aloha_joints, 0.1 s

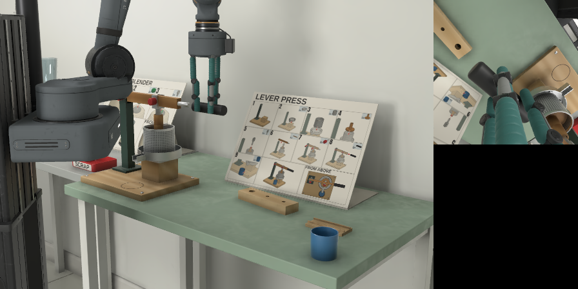R joints -60 40 3 123 -16 64 47, 382 226 262, 0 1 -100, -71 -71 0, 40. Torso joints 801. Base. Camera 326 -1242 484, 5 97 -22, 100 -5 0
[-1.043, 0.702, 0.050, 2.141, -0.288, 1.115, 0.819, 0.31, 0.801, 0.000, 0.000, 0.000]

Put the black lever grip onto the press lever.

[-1.064, 0.692, 0.041, 2.137, -0.285, 1.134, 0.839, 0.24, 0.801, 0.000, 0.000, 0.000]
